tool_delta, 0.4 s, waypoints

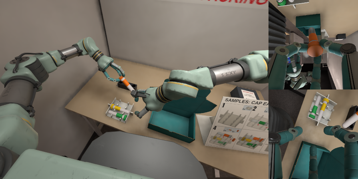R 29 422 254, -44 87 22, 45 1 89, 52, tips 0 -34 146, 30 17 146, -29 17 146. L -83 435 458, 70 62 -36, 15 36 92, 29, tips 0 24 147, 11 -15 143, -26 -3 146. Base. Camera 665, 0 77 64, 100 0 0

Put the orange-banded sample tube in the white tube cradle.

R526537510500500500499t500500500i500500500m500500500 L498486508508485498485t501486494i487511492m523508489 B500500500
